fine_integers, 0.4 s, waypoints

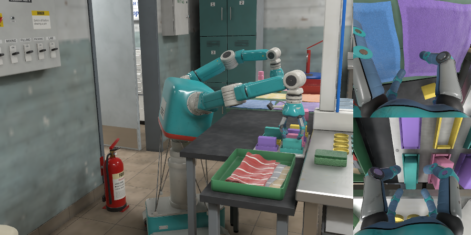R 321 -787 80, 0 0 -100, 97 24 0, 60, tips 0 -37 123, 37 0 123, 0 37 123, -37 0 123. L 612 42 110, 20 4 -98, 96 20 21, 43, tips 0 28 123, 97 0 108, 0 -29 123, -96 0 108. Base. Camera -312 -2133 509, 13 96 -24, 99 -14 -3
32070,-78702,7972,-19401,-24691,-8,6032,0,-3693,12298,3691,0,12281,0,3679,12281,-3666,0,12290,61206,4183,11049,18954,23284,2441,4347,0,2808,12270,9653,0,10814,0,-2879,12298,-9646,0,10837,0,0,0

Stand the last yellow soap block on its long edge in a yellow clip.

38023,-64692,9537,-14183,-28031,19,5972,0,-3691,12303,3675,0,12282,0,3697,12278,-3655,0,12297,61171,4186,11064,18954,23284,2438,4295,0,2816,12269,9672,0,10797,0,-2830,12292,-9620,0,10860,1,-1,-3
